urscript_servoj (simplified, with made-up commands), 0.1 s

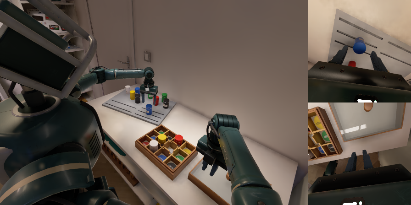R joints 102 48 -101 101 -83 87 -143, 469 -223 1012, 0 0 -100, 26 -97 0, 20. L joints 79 54 -79 77 84 -91 -114, 530 368 954, 0 0 -100, -69 73 0, 70. Torso joints 419. Base. Camera 127 -414 1500, 42 74 -53, 88 -48 2
right: servoj([1.7722, 0.8380, -1.7551, 1.7583, -1.4431, 1.5141, -2.5023])
right: rq_move(209)
left: servoj([1.3831, 0.9379, -1.3790, 1.3510, 1.4579, -1.5853, -1.9834])
left: rq_move(94)
set_torso([0.419])
set_base([0.000, 0.000, 0.0000])

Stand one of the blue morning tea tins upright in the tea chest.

right: servoj([1.7719, 0.8372, -1.7553, 1.7575, -1.4431, 1.5140, -2.5024])
left: servoj([1.3704, 0.9326, -1.3807, 1.3435, 1.4516, -1.5718, -1.9850])
